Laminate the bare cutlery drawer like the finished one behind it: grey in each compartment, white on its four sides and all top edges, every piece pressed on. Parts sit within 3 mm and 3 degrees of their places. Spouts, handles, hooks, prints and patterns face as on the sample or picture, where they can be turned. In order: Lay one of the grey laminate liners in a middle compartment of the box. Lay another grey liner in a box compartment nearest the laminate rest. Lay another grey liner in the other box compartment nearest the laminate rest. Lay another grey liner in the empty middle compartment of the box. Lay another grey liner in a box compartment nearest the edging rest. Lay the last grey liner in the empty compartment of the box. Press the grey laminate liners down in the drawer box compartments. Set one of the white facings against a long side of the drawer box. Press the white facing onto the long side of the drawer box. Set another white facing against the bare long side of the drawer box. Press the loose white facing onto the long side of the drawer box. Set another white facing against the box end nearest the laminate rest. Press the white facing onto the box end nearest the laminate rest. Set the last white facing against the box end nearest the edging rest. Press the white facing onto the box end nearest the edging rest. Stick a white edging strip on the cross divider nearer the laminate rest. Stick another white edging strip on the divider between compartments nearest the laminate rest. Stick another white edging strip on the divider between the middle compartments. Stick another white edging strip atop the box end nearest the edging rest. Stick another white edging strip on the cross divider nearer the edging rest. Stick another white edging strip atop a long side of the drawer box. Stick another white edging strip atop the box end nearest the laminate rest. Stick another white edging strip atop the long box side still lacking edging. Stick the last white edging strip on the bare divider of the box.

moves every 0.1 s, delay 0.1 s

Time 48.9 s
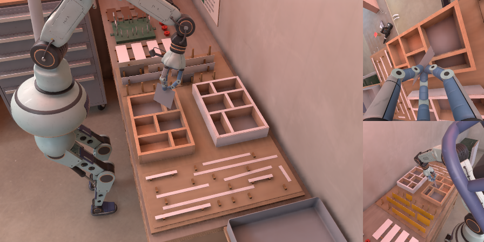C546 R480725513468588466557547567000t500492646i506504646m494504646e424628545

R474520467491514507500t500509495i489492493m510493493
R475523468492513507500t500508496i489492493
R480521474495510506500
R486516482497507504500m510493494
R493509491498504502500
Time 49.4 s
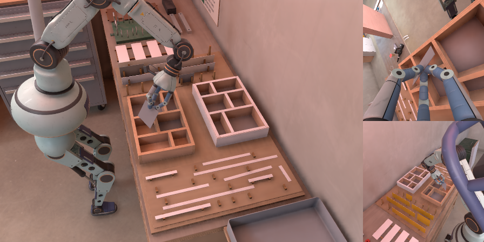C546 R466736497449579465564562545000t500492646i506504646m494504646e430635537

R498503498
hold
hold
hold
R500504502499499501500
R501509503499499503500
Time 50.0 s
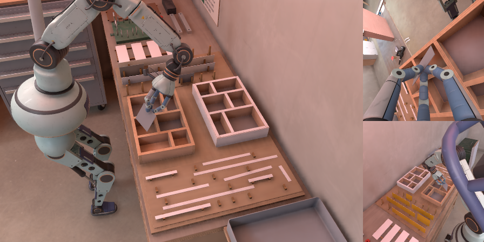C546 R465737496448578465564563544000t500492646i506504646m494504646e431635537

R501511501499501502500
R500509498500505501500
R498506494500510500500
R497503492500514500500
R497501491500517500500
